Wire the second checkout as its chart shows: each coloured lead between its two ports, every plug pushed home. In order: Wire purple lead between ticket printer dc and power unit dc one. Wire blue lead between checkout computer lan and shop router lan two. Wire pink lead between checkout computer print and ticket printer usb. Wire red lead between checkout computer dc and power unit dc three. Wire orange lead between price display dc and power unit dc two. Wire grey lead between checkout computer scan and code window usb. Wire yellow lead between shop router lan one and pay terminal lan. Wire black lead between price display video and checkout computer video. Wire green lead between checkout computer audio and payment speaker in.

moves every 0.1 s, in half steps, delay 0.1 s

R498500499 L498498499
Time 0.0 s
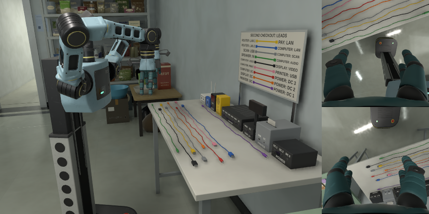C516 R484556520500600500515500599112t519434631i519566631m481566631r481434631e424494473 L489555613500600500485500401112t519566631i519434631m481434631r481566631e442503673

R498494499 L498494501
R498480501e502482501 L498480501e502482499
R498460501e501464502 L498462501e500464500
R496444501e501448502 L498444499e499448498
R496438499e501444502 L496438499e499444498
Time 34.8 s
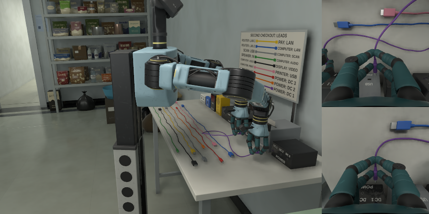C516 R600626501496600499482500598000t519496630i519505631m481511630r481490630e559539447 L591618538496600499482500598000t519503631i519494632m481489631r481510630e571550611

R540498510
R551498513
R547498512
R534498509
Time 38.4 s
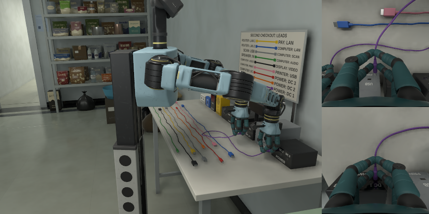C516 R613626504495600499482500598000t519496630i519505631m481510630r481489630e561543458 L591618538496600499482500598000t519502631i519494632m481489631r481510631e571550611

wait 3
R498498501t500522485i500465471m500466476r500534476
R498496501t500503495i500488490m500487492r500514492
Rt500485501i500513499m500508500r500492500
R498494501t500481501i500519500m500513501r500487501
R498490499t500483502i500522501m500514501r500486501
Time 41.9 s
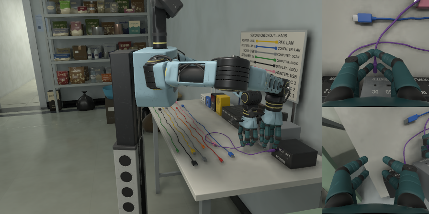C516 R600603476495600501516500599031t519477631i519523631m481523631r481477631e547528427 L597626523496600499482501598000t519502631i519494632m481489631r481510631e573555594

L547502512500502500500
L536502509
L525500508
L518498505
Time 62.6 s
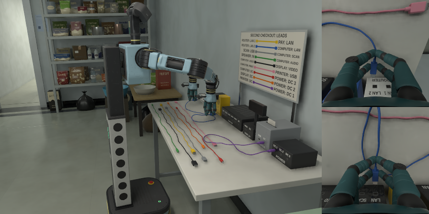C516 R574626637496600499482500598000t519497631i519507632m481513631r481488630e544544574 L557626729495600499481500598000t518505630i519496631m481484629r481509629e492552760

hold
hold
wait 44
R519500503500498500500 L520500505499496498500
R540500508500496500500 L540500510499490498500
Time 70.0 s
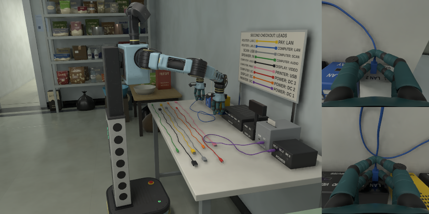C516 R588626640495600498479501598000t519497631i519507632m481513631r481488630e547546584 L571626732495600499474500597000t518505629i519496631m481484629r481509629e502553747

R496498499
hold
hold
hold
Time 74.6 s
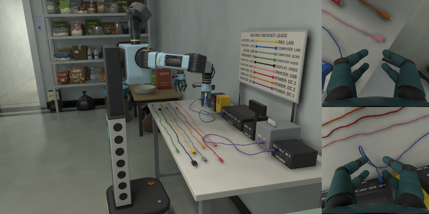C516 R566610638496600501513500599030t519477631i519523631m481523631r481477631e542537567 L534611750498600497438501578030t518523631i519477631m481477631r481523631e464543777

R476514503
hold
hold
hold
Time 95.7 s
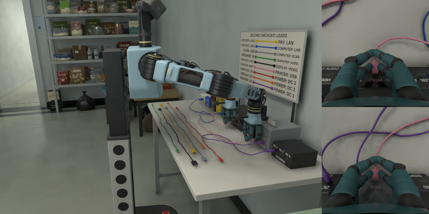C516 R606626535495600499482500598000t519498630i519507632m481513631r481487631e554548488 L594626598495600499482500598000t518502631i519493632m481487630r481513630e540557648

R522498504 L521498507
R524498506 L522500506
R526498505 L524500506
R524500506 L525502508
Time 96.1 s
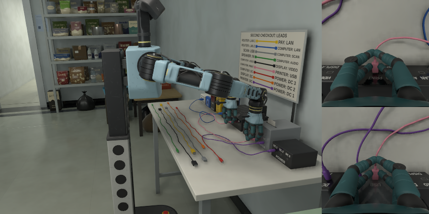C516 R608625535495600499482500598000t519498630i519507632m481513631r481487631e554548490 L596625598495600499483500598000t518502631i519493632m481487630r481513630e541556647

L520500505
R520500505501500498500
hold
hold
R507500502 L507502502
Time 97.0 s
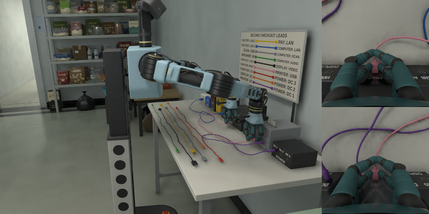C516 R607626535495600499482500598000t519498630i519507632m481513631r481487631e554548489 L596626598495600499483500598000t518502631i519493632m481487630r481513630e541557647

hold
hold
R501498502t500526481i500458465m500460471r500540471 L501498502t500474481i500540466m500539472r500462472
Rt500509492i500477484m500477487r500523487 Lt500491492i500522485m500523488r500478488
Rt500487500i500505497m500500499r500500499 Lt500513500i500494498m500500499r500501499
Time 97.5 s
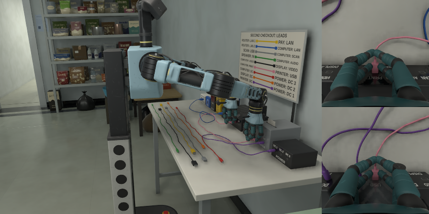C516 R607626535495600499481500598000t519498630i519507632m481513631r481487631e554548489 L596626599495600499483500598000t518502631i519493632m481487630r481513630e541557648

R501496502t500480501i500517499m500510501r500490501 L501496502t500520501i500483500m500491501r500510501
R501494502i500520500m500511500r500489500 Lt500521501i500483501m500489501r500511501
R498490501i500515501m500511500r500489500 L498490501t500513501m500490501r500511501
R492474500m500505500r500495500 L489466499t500504500m500495500r500505500
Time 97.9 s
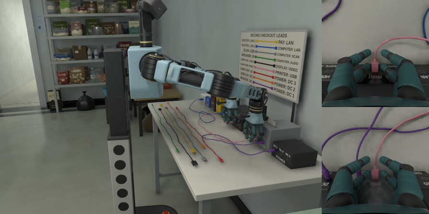C516 R608625536495600499482500598025t519479631i519520631m481521631r481479631e554548489 L596625599495600499482500598025t518522631i519481631m481479631r481521631e541556648

R485454498i500501500m500501500r500499500e499472482 L476438496m500499500r500501500
R474436495500502500500r500502500 L450418491m500501500
R460428492500506500500 L425412490e489468549
R455438494501516502500m500499500 L399424501r500499500
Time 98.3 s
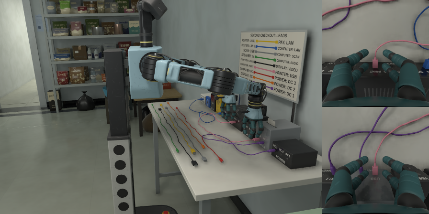C516 R605618535496600499482500598030t519477631i519523631m481524631r481476631e554544485 L592616598496600499482500598030t518524631i519477631m481476631r481524631e540554652

R455454496501526502500 L388442521
R458468497501534502500 L393466557501494502500
R458476499500538500500 L411484591501486504500
R456480500500538500500 L427498618501474504500
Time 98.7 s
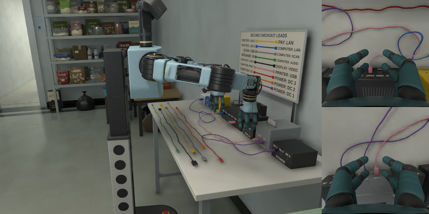C516 R598610535496600500497500600030t519477631i519523631m481523631r481477631e551540478 L575606602497600499481501598030t518524631i519477631m481477631r481523631e534550664

R456484500500538500500 L436504628501466504500
R456488500501538502500 L439506631501460502500
R454490500501538502500 L441506633501456502500
R454492500501538502500 L441508633501456502500
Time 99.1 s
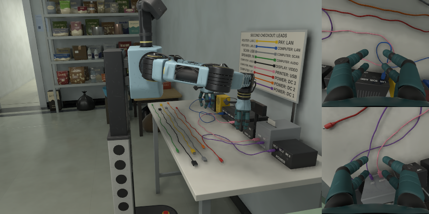C516 R592608535496600501519500598030t519477631i519523631m481523631r481477631e549539474 L564607623497600498463501593030t518524631i519477631m481477631r481523631e519548680

R453494503501538502500 L443508632501454502500
R455498504501538502500 L443506632501456502500
R455500504500538500500 L443506632502456501500
R455504504500538500500 L445504632502456501500
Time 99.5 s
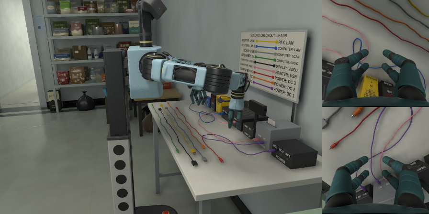C516 R584607535496600502540500592030t519477631i519523631m481523631r481477631e547539470 L555608645497600497440501580030t518524631i519477631m481477631r481523631e499543691

R456506506500538500500 L447504631502456501500
R456508506501538502500e493502491 L447504631501456502500
R458508506501538502500e496496495 L447506631501456502500
R458508506501538502500e493500491 L446506633502456499500
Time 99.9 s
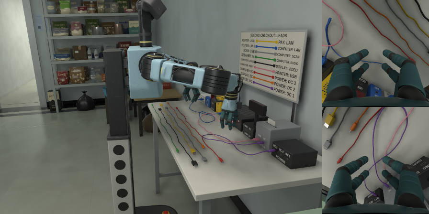C516 R577608537497600503559500580030t519477631i519523631m481523631r481477631e545540468 L547609667497600496422500562030t518524631i519477631m481477631r481523631e481534695

R458508506500538500500 L448506633502456499500e434472494
R458508506500538500500 L447504631502456499500
R458508506500538500500 L449504630502456499500
R458508506500538500500 L447504631502458501500
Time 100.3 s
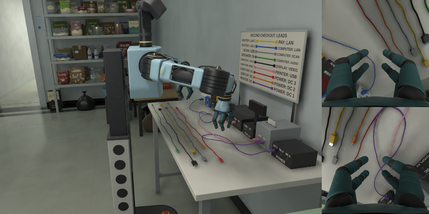C516 R570609538498600503576500565030t519477631i519523631m481523631r481477631e544540466 L538611690498600495408500540030t518524631i519477631m481477631r481523631e469528693

R458508506501538502500 L447504631502458501500
R459510503501538502500 L449504630502458499500
R459510503500538500500 L449504630502456499500
R459508503500538500500 L449506630502456499500
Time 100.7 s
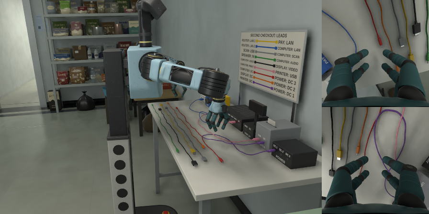C516 R564611539498600504588500547030t519477631i519523631m481523631r481477631e543542465 L530612712499600495401500517030t518524631i519477631m481477631r481523631e464526692

R459508503500538500500 L449504630502458501500
R459508503500538500500 L452506632502458501500
R461508503500536500500e498504499 L453504623502460501500
R471506502500526500500 L466502586502472499500
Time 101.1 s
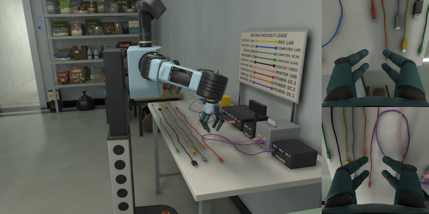C516 R557612540500600504596499526030t519477631i519523631m481523631r481477631e541543464 L522613734500600495400499492030t518524631i519477631m481477631r481523631e466527693

L481500545
hold
hold
hold
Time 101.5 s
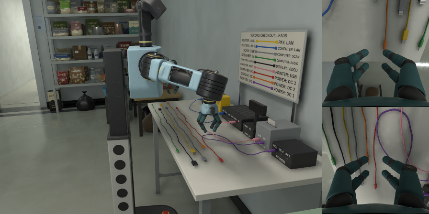C516 R555613540500600504598500518030t519477631i519523631m481523631r481477631e541544464 L519613743501600495402500483030t518524631i519477631m481477631r481523631e469529694

hold
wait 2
L499498496
hold
hold
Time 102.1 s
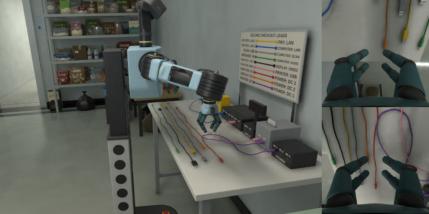C516 R555613540500600504598500518030t519477631i519523631m481523631r481477631e541544464 L519613743501600496402500483030t518524631i519477631m481477631r481523631e469529694

hold
hold
B501492500
B503478500
B504462500
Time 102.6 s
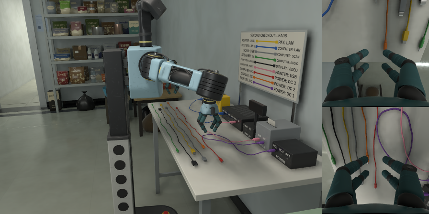C516 R555613539500600503598500518030t519477631i519523631m481523631r481477631e541544463 L519614742501600495401500483030t518524631i519477631m481477631r481523631e469529693

B505450500
B506443499
B506442499
B506446500
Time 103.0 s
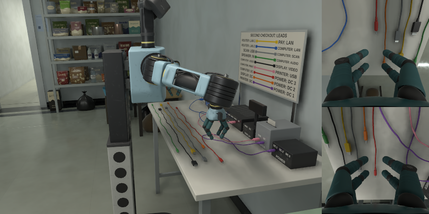C516 R559613516500600504598500518030t519477631i519523631m481523631r481477631e544544444 L524612719501600496401500483030t518524631i519477631m481477631r481523631e472529674

L496504507500498500500 B505456500
B504470500
B501486500
hold
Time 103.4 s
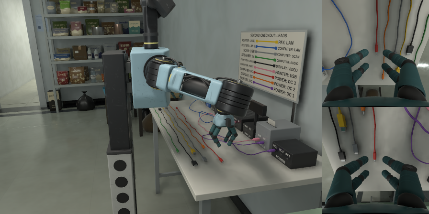C516 R562613500500600504598500518030t519477631i519523631m481523631r481477631e549544426 L527612703500600497402500482030t518524631i519477631m481477631r481523631e477529656

L496506507
hold
L501498496
hold
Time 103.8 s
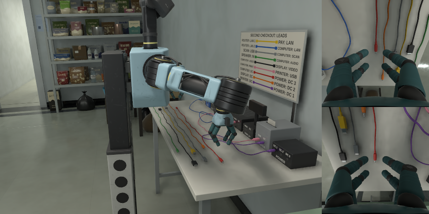C516 R562613502500600504598500518030t519477631i519523631m481523631r481477631e549544425 L526614704501600496402500482030t518524631i519477631m481477631r481523631e476529655

hold
hold
hold
hold
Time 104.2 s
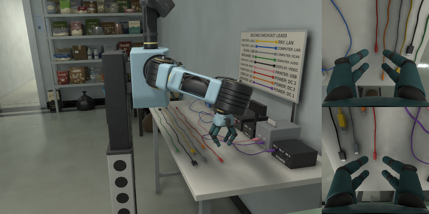C516 R562613501500600504598500518030t519477631i519523631m481523631r481477631e549544425 L527613703500600496402500482030t518524631i519477631m481477631r481523631e477529655

hold
hold
R495536512t500502500i500497500m500497500r500503500 L498532480t500497500i500502500m500503500r500497500
R492570525t500507498i500490498m500490498r500510498 L499568465t500493498i500512496m500512497r500489497
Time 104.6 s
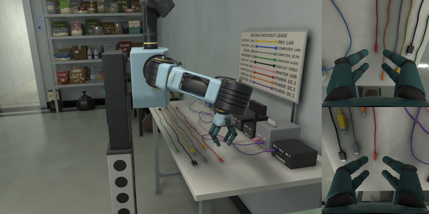C516 R562613501500600504598500518030t519477631i519523631m481523631r481477631e549544425 L527613703500600496402500482030t518524631i519477631m481477631r481523631e476529655

R490594532501502502500t500502500i500497500m500497500r500502500 L499592461t500497500i500502500m500503500r500498500
R492594525t500510497i500487496m500487496r500513496 L500590469t500490497i500516495m500516495r500485495
R494578514t500498501i500503501m500503501r500497501 L498574480t500501501i500496501m500496501r500503501
R493560504 L497556488t500502501i500496501m500496501
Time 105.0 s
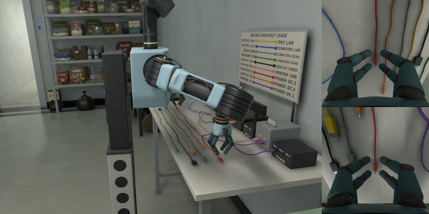C516 R561628506498600503599501517015t519484630i519515629m481515629r481485629e551550431 L527628698500600496402499482013t518516630i519486629m481487629r481514629e479531655

R494534500 L496532495
R498516499
L499502498
hold
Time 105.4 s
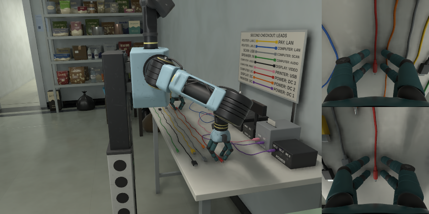C516 R561633506499600504599500517024t519480631i519520631m481519631r481480631e551554432 L527633697501600496402500482023t518520631i519480631m481481631r481519631e482534656

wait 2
Rt500506500i500495500m500497501r500504500 Lt500495500i500505500m500504500r500496500
hold
Rm500496500 Lt500495500
Rt500506500i500495500m500495500r500504500 Lt500495500i500505500m500504500r500496500
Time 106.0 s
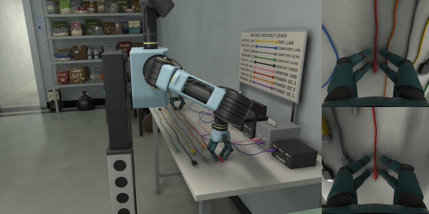C516 R561633506499600504599500517018t519484631i519517631m481518631r481482631e551554433 L527633697501600496402500482018t518517631i519483631m481483631r481518631e482534656

Rt500506500i500495500m500495500r500504500 Lt500495500i500505500m500504500r500496500
Rt500506500i500495500r500504500 Lt500495500m500504500r500496500
Rt500506499i500495500m500495500r500504500 Lt500495500i500505500m500504500r500496500
Rt500506499i500495500m500495500r500504500 Lt500495500i500505500m500504500r500496500
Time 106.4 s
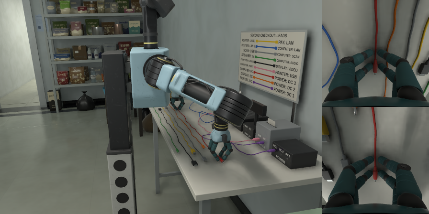C516 R561633507499600504599500517006t519490631i519512631m481514631r481486631e551554433 L527633697501600496402500482007t518511631i519488631m481486631r481514631e482534656

Rt500505500i500495500m500498500r500504500 Lt500495500m500499500r500501500
Rt500505500i500495500m500501500r500499500 Lt500495500i500505500m500499500r500501500
Rt500506500i500494500r500499500 Lt500494500i500505500
Ri500493499 Lt500493499i500506499
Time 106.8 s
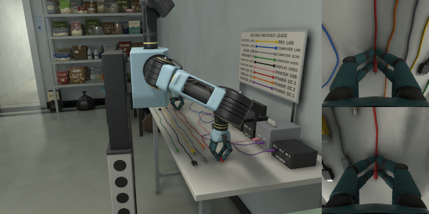C516 R561633507499600504599500517000t519494632i519510632m481514631r481488631e551554433 L527633697501600496402500482000t518507632i519491632m481487631r481513631e482534656

Rt500503499i500496499m500499500r500501500 Li500507499
Rt500515491i500477488m500480491r500520491 Lt500491496i500512495m500509497r500491497
R498504499500500500500t500526482i500462473m500464478r500535478 Lt500479488i500530482m500527486r500473486
Rt500533474i500453458m500456465r500543464 Lt500469478i500543465m500540472r500460472
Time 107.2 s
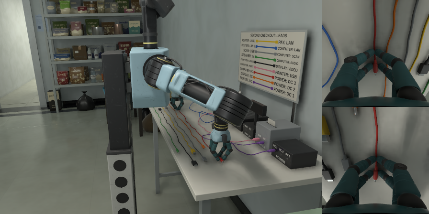C516 R561633507499600504599500517000t519495633i519510633m481513631r481489631e551554432 L527633697500600496402500482000t518505633i519491633m481487631r481513631e482534656

Ri500454459r500542465 Lt500466474i500546459m500542466r500458466
Rt499531477i500456461
Ri500456460m500458466 Lt500470477
hold
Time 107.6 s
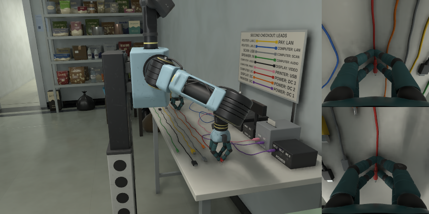C516 R561633507499600504599500517000t519498630i519507632m481512630r481491630e551554432 L527633697501600496402500482000t518502631i519493632m481489630r481510630e482534656

hold
R491482498 L493478496
R485456498e502480493 L488454493
R477420498e503464487 L478418489
R470396498e504454484 L472392487499500498500
R465378500t500529478r500541466e504450484 L467374484499502498500
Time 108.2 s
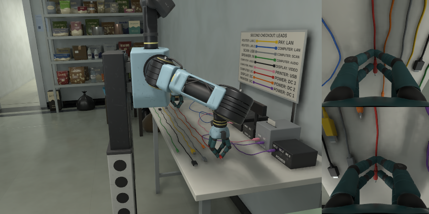C516 R559627507499600504599500517000t519499630i519507632m481512630r481491630e551551431 L525627697500600496402500482000t518501630i519493632m481489630r481510630e478530655

R466372497500498500500e503450487 L469368479
R490374488500494500500e497448482 L490372465500506500500
R520386476499490502500e492448477 L520386451498508501500
R564420461499488502500e484458473 L556420434498510501500e495490495
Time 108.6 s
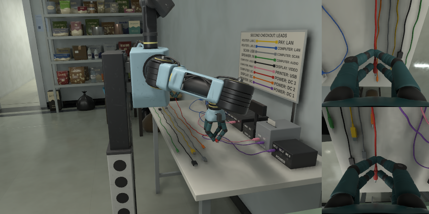C516 R554607507500600505598499518000t519499630i519507632m481511630r481490630e551543428 L521607694502600497401501483000t518501630i519493632m481489630r481510630e465521651

R596456450499488502500e482472474 L587456424498510501500e524512510
R619486444500488500500e484486480 L608486418498512501500
R627498442500488500500e490492488 L616498418498512501500
R629502441500488500500e500496500 L616502418500512500500
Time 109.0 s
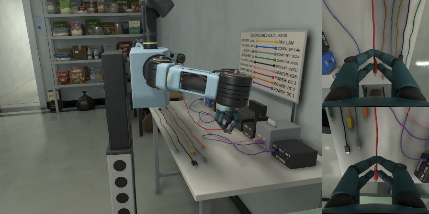C516 R568597500499600504597500525000t519499630i519507632m481511630r481490630e548538423 L533597682501600496401500489000t518501630i519493632m481489630r481510630e467521651

R627504442499488498500e506498507 L616504418500510500500
R627504442499488498500e512500513 L614504418499510498500
R619506444501486498500e519502522 L612508417499510498500
R586512459499478498500e516502519 L599526414499508498500
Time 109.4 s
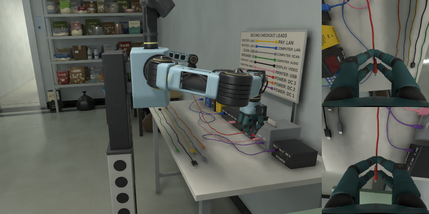C516 R589598490497600505595501531000t519499630i519507632m481511630r481490630e549537424 L553597669500600496400500496000t518501630i519493632m481489630r481510630e479528655

R547518474499470496500 L581546411
R516522489499464496500 L561556406499506498500
R501522496499462496500 L546552406499512498500
R497522497499462498500 L534540412499524498500
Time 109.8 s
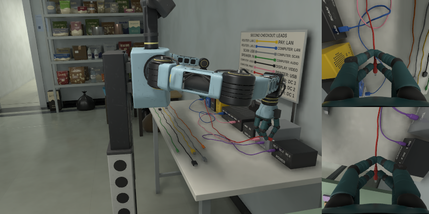C516 R601600485497600504589501545000t519499630i519507632m481511630r481490630e551538426 L568604655500600496400500499000t518501630i519493632m481489630r481510630e492536656

R499522496499462498500 L525530418499534498500
R501524496500462500500 L518520422499542498500
R501524496500462500500 L514514423500546500500
R499524496500462500500 L512508424500546500500
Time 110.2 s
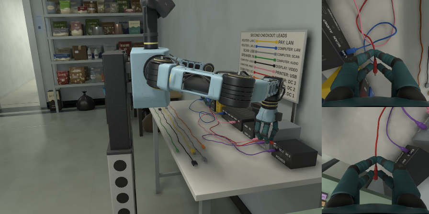C516 R601604485497600503577500564000t519499630i519507632m481511630r481490630e551539427 L573610641499600496401500516000t518501630i519493632m481489630r481510630e499540654

R498522494500462500500 L510504425500546500500
R498522494500460500500 L508502423499546498500
R500524494502460499500 L508502425499546498500
R500524494502460499500 L508502425500546500500
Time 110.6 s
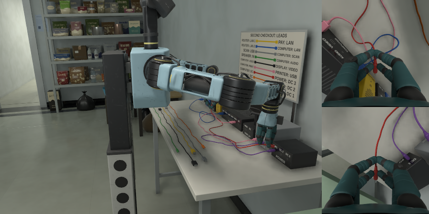C516 R601608484496600502561500579000t519499630i519507632m481511630r481490630e551541428 L575611628498600496409500542000t518501630i519493632m481489630r481510630e504543653

R500524494500462500500 L508502425500544500500
R500522494500462500500 L508502425500544500500e543514482
R501522496500462500500 L508502425498544501500
R501522496500462500500 L509502427498546501500
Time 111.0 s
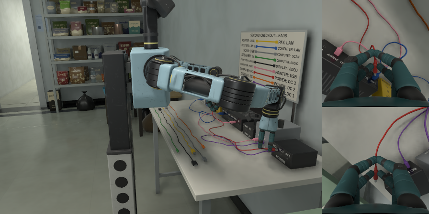C516 R601612483495600502541500591000t519499630i519507632m481511630r481490630e551542428 L577612616498600497423500564000t518501630i519493632m481489630r481510630e509547651

R503524495499462498500 L511502426500546500500
R503524495499462498500 L511506428499546498500
R502524493499460498500 L511510428500546500500
R500522494500460500500e507502509 L512520432500546500500
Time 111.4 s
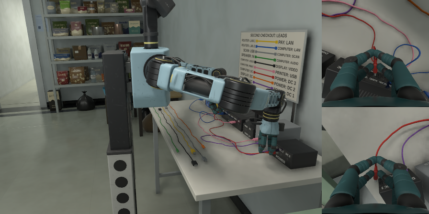C516 R602616483495600501520500598000t519499630i519507632m481511630r481490630e552544429 L579612604497600497443500582000t518501630i519493632m481489630r481510630e517549647

R500522494500460500500 L513526434500546500500
R502522493500462500500 L517536441499546498500
R504524493500464500500 L516544446499544498500
R505530495500470500500 L516550452499534498500
